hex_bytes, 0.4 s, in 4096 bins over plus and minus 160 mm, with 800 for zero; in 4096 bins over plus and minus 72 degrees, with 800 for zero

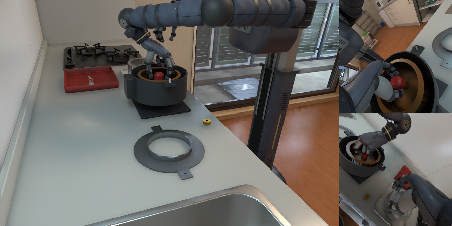R -9 249 1163, 0 100 0, -85 0 -52, 33, tips 15 23 124, 24 70 125, 7 71 126, -10 40 66, -22 39 60. L -33 331 918, 0 100 -1, -100 0 5, 43, tips 15 -18 125, 24 -75 126, 6 -76 126, -10 -40 66, -21 -39 60. Base. Camera 454, 1 47 88, 100 -2 0

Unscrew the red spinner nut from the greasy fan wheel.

800800800800800800A8A8008008008008008008008008008008008008008008007FE8058037F87F87D1B058017A68007F884A801808855801800800800800800800800800800
